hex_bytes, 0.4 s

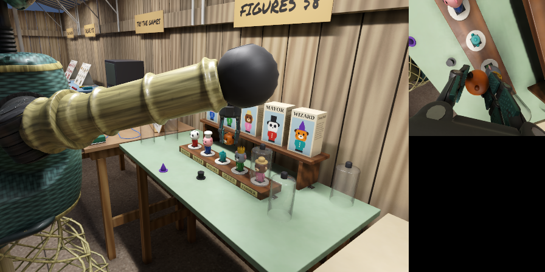R 102 333 980, 0 100 -1, 99 0 -16, 42. Base. Camera 505, 1 32 95, 100 -2 0

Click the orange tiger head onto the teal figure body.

B5B6E09A381280073BB6A800800800
